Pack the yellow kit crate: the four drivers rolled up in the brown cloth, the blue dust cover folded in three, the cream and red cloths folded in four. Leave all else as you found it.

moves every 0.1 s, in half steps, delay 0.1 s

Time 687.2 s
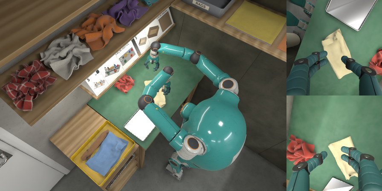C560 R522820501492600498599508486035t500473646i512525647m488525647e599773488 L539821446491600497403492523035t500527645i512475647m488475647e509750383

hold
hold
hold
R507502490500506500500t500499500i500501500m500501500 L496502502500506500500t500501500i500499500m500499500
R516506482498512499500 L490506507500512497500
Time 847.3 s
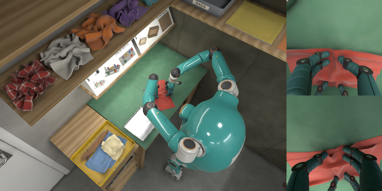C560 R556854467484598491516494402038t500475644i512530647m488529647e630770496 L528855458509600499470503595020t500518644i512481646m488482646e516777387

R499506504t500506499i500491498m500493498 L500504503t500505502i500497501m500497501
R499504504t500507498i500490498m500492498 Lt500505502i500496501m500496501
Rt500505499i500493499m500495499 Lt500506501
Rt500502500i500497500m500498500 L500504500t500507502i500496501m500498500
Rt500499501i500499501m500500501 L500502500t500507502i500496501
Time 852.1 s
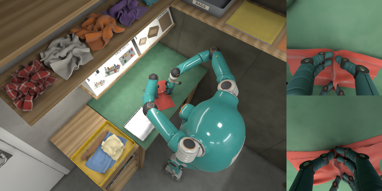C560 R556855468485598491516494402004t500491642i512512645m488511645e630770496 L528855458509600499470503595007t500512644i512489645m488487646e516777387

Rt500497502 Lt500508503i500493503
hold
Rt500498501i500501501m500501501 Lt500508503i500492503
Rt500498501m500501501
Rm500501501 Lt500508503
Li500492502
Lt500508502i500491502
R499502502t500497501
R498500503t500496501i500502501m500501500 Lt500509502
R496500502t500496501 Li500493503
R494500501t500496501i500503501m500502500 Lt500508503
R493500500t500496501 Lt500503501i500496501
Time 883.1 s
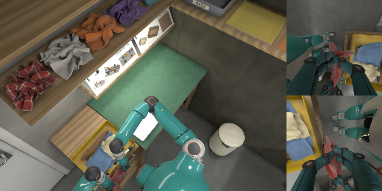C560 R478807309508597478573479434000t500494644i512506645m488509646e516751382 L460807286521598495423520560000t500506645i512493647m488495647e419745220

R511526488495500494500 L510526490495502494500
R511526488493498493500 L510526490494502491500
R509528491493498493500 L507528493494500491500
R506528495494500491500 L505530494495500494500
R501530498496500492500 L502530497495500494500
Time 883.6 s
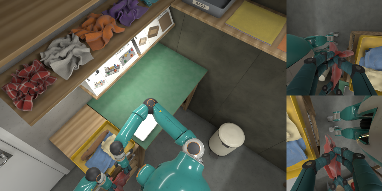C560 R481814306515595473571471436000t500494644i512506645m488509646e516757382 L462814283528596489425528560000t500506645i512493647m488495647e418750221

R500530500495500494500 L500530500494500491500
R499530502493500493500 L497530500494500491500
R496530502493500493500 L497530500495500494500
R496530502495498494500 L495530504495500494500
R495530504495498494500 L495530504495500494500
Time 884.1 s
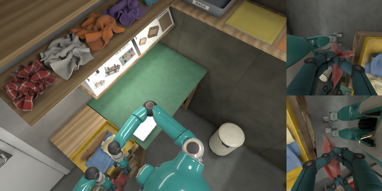C560 R480823306522592468569462438000t500494644i512506645m488509646e516765382 L462823283534593484427537558000t500506645i512493647m488495647e417756223

R491528506495500494500 L491528506495500494500
R489526509495500494500 L487526508495502494500
R483520513 L483520513
R479516515 L481514516
R477512518500500500500 L478510516500500500500
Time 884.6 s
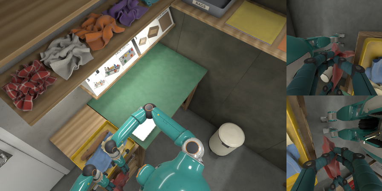C560 R477829309526590465568457440000t500494644i512506645m488509646e515770381 L459829285539590480430543557000t500506645i512493647m488495647e417761226

R477510518 L477510518
R477506518 L476508520
R477506518500500500500 L476506520
R477504518498500499500 L476502517498498499500
R477502518 L477502518
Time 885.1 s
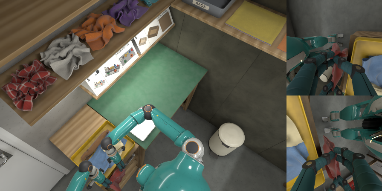C560 R471831314527589464567456441000t500494644i512506645m488509646e514772380 L453832290539590480430543557000t500506645i512493647m488495647e417763230

R474500519 L476502520500500500500
R474500519502500501500 L476500520
R476500520 L477498518502500501500
R477500518 L477498518
R476498517 L474500519
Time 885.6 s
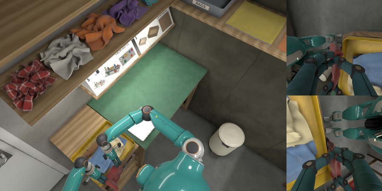C560 R464832319527589464567456441000t500494644i512506645m488509646e512772378 L446832295539590480430543557000t500506645i512493647m488495647e417764234

R474498519502500501500 L474500519502500501500
R476498520 L476498520
R477498518 L477498518
R482498514 L482498514
R487500511502500501500 L487498511e502492511
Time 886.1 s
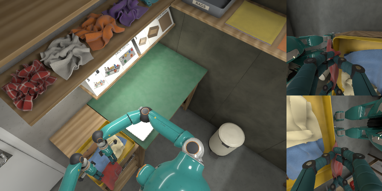C560 R458831324527590465567456441000t500494644i512506645m488509646e510771375 L440831300539590481430543557000t500506645i512493647m488495647e417764238

R494500505
L497500500
hold
hold
hold
hold
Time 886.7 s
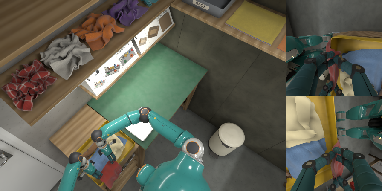C560 R457831325526590465568457440000t500494644i512506645m488509646e509771375 L439831301539590481430542557000t500506645i512493647m488495647e417764239

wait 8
R495498504 L496498505
R491496506 L493496507
R487494511 L487494511500500503500
R485492514499502502500 L483494513
R483492513 L482492514
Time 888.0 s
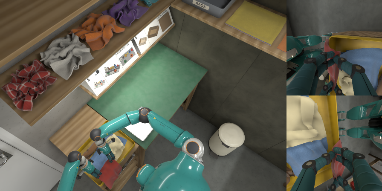C560 R455830327526590465568457440000t500494644i512506645m488509646e508770374 L436830303538591481429542557000t500506645i512493647m488495647e418763241

R482494514502500501500 L484492516
R482494514 L482494514502500501500
R482492514502500501500 L483494513
R482494514 L482494514502500501500
R482496514500500503500 L484494516500500503500
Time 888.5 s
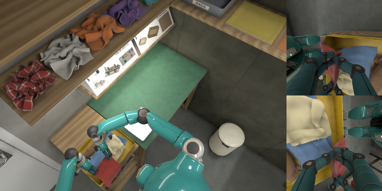C560 R450828330525590466568458440000t500494644i512506645m488509646e507769372 L432828307537591482429541557000t500506645i512493647m488495647e418763244

R482496514 L482496514500500503500
R482494514 L482496514
R482496514502500501500 L482496514502500501500
R482496514503500502500 L482496514503500502500
R484496516 L482496514
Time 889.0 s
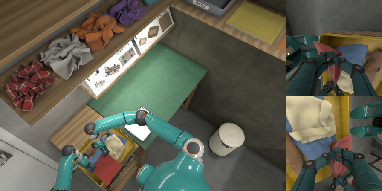C560 R445827334524591466568459439000t500494644i512506645m488509646e504768369 L427827311536592483428539558000t500506645i512493647m488495647e419762248

R484498516503502502500 L482496514500500503500
R482500514502500504500 L482498514502500504500
R481500513502500504500 L482500514
R481502513 L482504514503500502500
R483506513503500502500 L483508513502500504500
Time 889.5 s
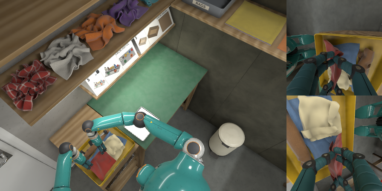C560 R440827338521592468569462438000t500494644i512506645m488509646e502767365 L422827315534593484427536558000t500506645i512493647m488495647e420762252

R489508509502500504500 L487508511502500504500
R493508507502500504500 L493508507
R496506505 L496506502502500501500
hold
hold
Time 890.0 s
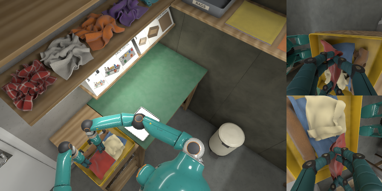C560 R438829341520593469570465438000t500494644i512506645m488509646e500767363 L419829317532594486427534559000t500506645i512493647m488495647e421763254

hold
hold
R500500500
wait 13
R499502502 L499502502
R496506502 L498504503
R495508504502500501500 L495508504502500501500
R495508504 L494508505
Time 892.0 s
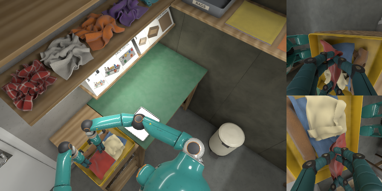C560 R437829341520593469570465438000t500494644i512506645m488509646e500767362 L419829317532594486427534559000t500506645i512493647m488495647e421763254

R494508505502500501500 L494508505500498503500
R494508505502500501500 L494508505
R495508504502500504500 L494508505502500501500
R495508504 L495510504502500501500
R494508505 L495510504502500501500
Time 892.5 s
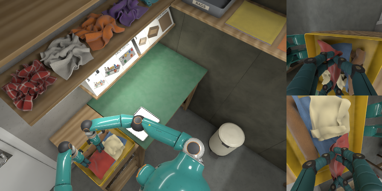C560 R436831342518594471570467437000t500494644i512506645m488509646e499768361 L417831318531594487426532559000t500506645i512493647m488495647e421764256

R493508503502500501500 L495508504500500503500
R495508504 L495508504500500503500
R496510505502500501500 L495508504502500501500
R495510504502500501500 L495510504502500501500
R495510504503500502500 L495510504
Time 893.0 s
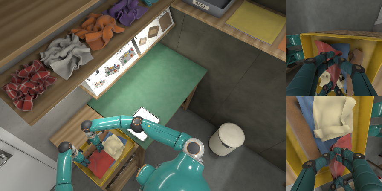C560 R434834343517594472571469437000t500494644i512506645m488509646e499769359 L416834319529595488425530559000t500506645i512493647m488495647e422766257

R495508504 L495510504503500502500
R495510504500502503500 L495510504
R495510504502502504500 L495508504500500503500
R495510504 L496510505502498504500
R495508504502500501500 L496508505
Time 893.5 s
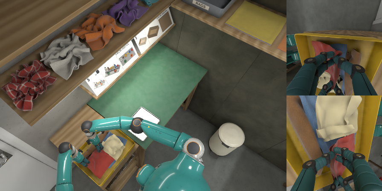C560 R433836344514595474571471436000t500494644i512506645m488509646e498770358 L414836320527596489425528560000t500506645i512493647m488495647e422767257

R496510502502500504500 L496510502502500501500
R496510505 L496510502502500504500
R496510505502500501500 L498510503
R496510502503500502500 L495508504503500502500
R496510502 L495510504
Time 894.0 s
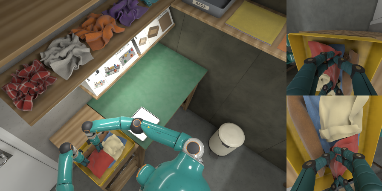C560 R432839345512596475572474435000t500494644i512506645m488509646e498772357 L414839321525597491424525560000t500506645i512493647m488495647e422768257

R496510502500500503500 L496510502500500503500
R496510502502500504500 L498510503502500504500
R498510503 L498510503
R498510503503500502500 L496510502502500504500
R496510502502500504500 L496512502502500504500
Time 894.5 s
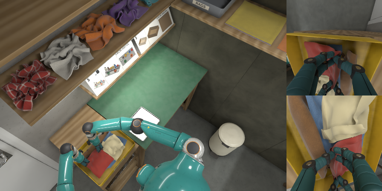C560 R431842346510597477572477435000t500494644i512506645m488509646e498773358 L412842322523597493423522560000t500506645i512493647m488495647e422769257

R496510502502500504500 L496510502503500502500
R498510503502500504500 L496510502505500504500
R496510502504500505500 L497510500504500505500
R498510503505502504500 L497512500502500504500
R498512503505500504500 L498510503502500504500
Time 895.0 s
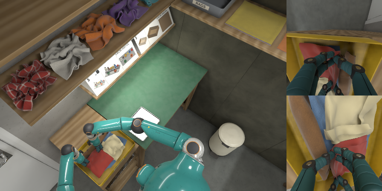C560 R430845347506598480573482434000t500494644i512506645m488509646e499774359 L411845323519598496423517561000t500506645i512493647m488495647e422770256

R498512503502500504500 L498510503504500505500
R497510500502500504500 L497510500504498505500
R498506499504500505500 L498508499502498504500
R500502500 L500504500
L499502502502500501500
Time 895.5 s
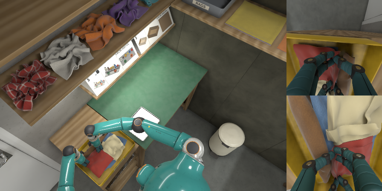C560 R429847347503598483573487433000t500494644i512506645m488509646e500774361 L411847323515599499422513561000t500506645i512493647m488495647e422771255

hold
hold
hold
hold
hold
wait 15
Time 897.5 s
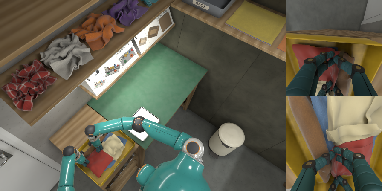C560 R429848347502599483573487433000t500494644i512506645m488509646e501774361 L411848324515599499422512561000t500506645i512493647m488495647e422771254

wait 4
R500502500
R499504502 L500502500502500501500
R499508502500502503500 L500506500503500502500
R499508502502502504500 L498508499502500504500
R499508502503500502500 L500508500502502504500
L500506500
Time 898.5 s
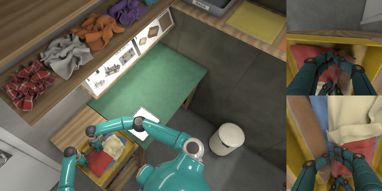C560 R429849347500599484573489433000t500494644i512506645m488509646e501775362 L411849324513599501421509561000t500506645i512493647m488495648e421771253

hold
hold
hold
hold
hold
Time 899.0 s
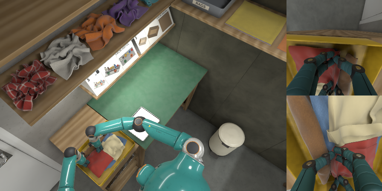C560 R429849347500599485573490433000t500494644i512506645m488509646e501775362 L411849324512599501422509562000t500506645i512493647m488495648e421771253

hold
hold
hold
R501500498502500501500i500497499 L500500500i500515493m500516492
Rt500501499i500499500m500498499 L500500500502498501500t500489494i500510495m500510494
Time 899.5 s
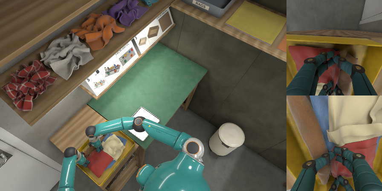C560 R429849347500599485573490433000t500494644i512506645m488509646e501775362 L411849323512599501422509562000t500506645i512493647m488495648e421771253

R503500500500500503500t500496501i500504501m500501500 L503500500t500501499i500500499m500499498
R504500498500500503500t500492502i500507502m500505501 Lt500505500i500498500m500496499
R504502498500500503500t500490502i500509502m500507501 L502500497502500501500t500511501i500492500m500490500
R502502497500500503500t500491501i500506501m500505501 L502500497503500502500t500508501i500495500m500493500
R504500498502500501500t500489500i500506500m500506500 L504500498t500510500i500491500m500491500
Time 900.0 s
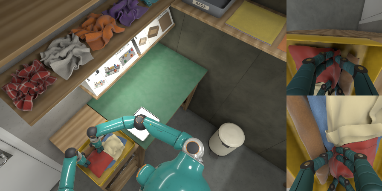C560 R429849347497599486573492433009t500487645i512513647m488513647e503775365 L411849323511599503421507561006t500512645i512489647m488489647e421771252

R504498498502500501500m500503500 L504500498500500503500t500503500i500497500m500497500
R503498500502500501500t500491500i500505500m500504500 Lt500505500i500495500m500495500
R501500498i500503500 L503498500
Lt500502500
hold
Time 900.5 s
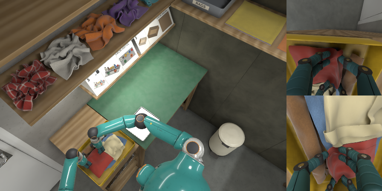C560 R430849346496599487574494433026t500476645i512519647m488518647e504774366 L412849323510599504421505561021t500520646i512482647m488482647e420771250

Rt500500501
Rt500501501
Rt500502501
Rt500503500
hold
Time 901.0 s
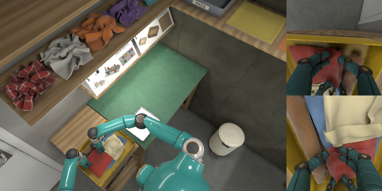C560 R430849346497599487574494433025t500477646i512519647m488519647e504774366 L412849323510599504421505561021t500520645i512481647m488481647e420771250

R500496500i500502500m500502500 L497496500t500502500i500498500m500498500
R499488502 L496488502
R498476503502500501500t500499500i500503500m500503500 L496476502502500501500t500503500i500497500m500497500
R499464502502500504500 L498464499503500502500
R500456500504500505500t500498500i500502500m500503500 L501456498504500505500t500502500i500497500m500498500
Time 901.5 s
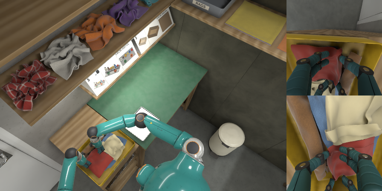C560 R430846347496599488574495432026t500478646i512521647m488521647e504773367 L411845323509600504421504561026t500522645i512479647m488479647e420769250

R500454500504500505500m500502500 L502454501504498505500i500498500
R504456501505500504500t500497500i500503500m500503500 L503458500504498505500t500503500i500497500m500497500
R513460507504496501500i500503500 L507462497502500504500t500503500
R522466511506494499500t500496500i500504500m500503500 L510464497499500504500t500504500i500497500m500496500
R527470514506494499500 L514468498
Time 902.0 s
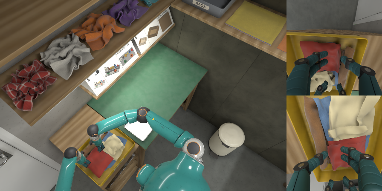C560 R432834348493599492575500434033t500475646i512524647m488524647e506765372 L412834323504600507421499561033t500526645i512476647m488476647e419762246

R532472518t500497500i500503500m500503500 L517472497499500502500t500503500i500497500m500497500
R533474519503496500500 L517474497
R533474516503496500500t500498500i500502500m500503500 L518476496499500502500t500502500i500497500m500498500
R533476516504496498500 L518476496i500498500
R533476519t500498500i500502500m500502500 L517476497500500503500t500502500i500498500m500498500
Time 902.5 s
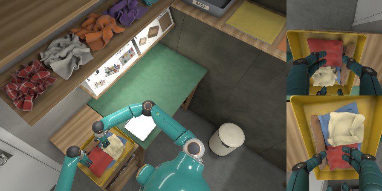C560 R440826352493600496577503437040t500471646i512528647m488528647e513759379 L417826322502600507421498561040t500529646i512472647m488472647e418758244

R535478520503498500500 L517476497
R530480517503498500500i500502500m500501500 L515480496i500499500
R523484512501498498500 L512484497m500499500
R515490506501498498500 L508490499499500502500
R508494503
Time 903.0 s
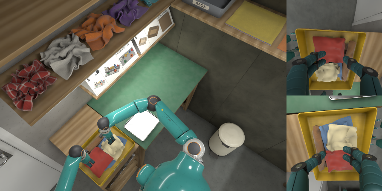C560 R448821356494600498579504438043t500469646i512530647m488529647e520754385 L421821321501600507421496561043t500531646i512471647m488471647e418754243

hold
hold
hold
R502508494 L505502496501500498500
R502516487t500501500i500499500m500499500 L511504491t500499500i500501500m500501500
R505526479498500499500 L518508486501500496500
